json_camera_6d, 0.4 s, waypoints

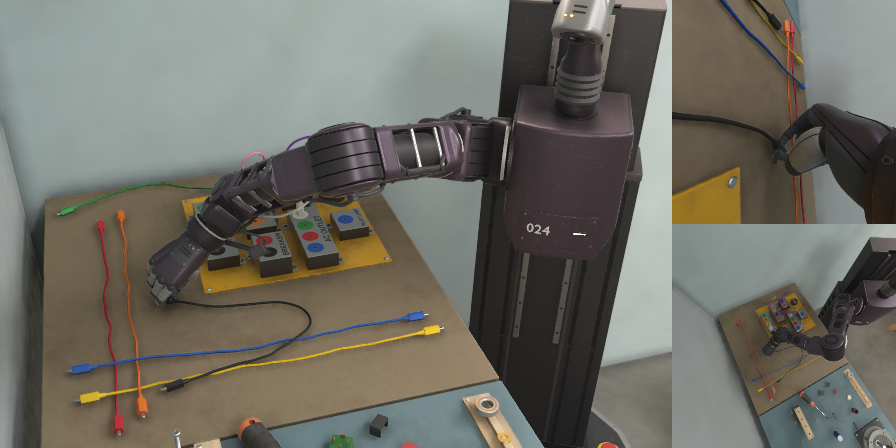R -268 117 1329, -40 60 69, -55 45 -70, 0, tips 14 31 102, 14 52 103, 5 36 59, -8 34 52, -18 33 48. Base. Camera 829, -1 -84 -55
{"arm": {"position": [-0.268, 0.117, 1.329], "rotation": [0.730, 0.667, -0.150, -0.552, 0.445, -0.705], "gripper": 0.000, "thumb": [0.014, 0.031, 0.102], "index": [0.014, 0.052, 0.103], "middle": [0.005, 0.036, 0.059], "ring": [-0.008, 0.034, 0.052], "little": [-0.018, 0.033, 0.048]}, "base": [0.000, 0.000, 0.000]}

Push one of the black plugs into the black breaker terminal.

{"arm": {"position": [-0.268, 0.115, 1.328], "rotation": [0.729, 0.668, -0.150, -0.552, 0.445, -0.705], "gripper": 0.010, "thumb": [0.012, 0.025, 0.104], "index": [0.013, 0.058, 0.106], "middle": [0.005, 0.036, 0.056], "ring": [-0.008, 0.034, 0.049], "little": [-0.017, 0.033, 0.045]}, "base": [0.000, 0.000, 0.000]}
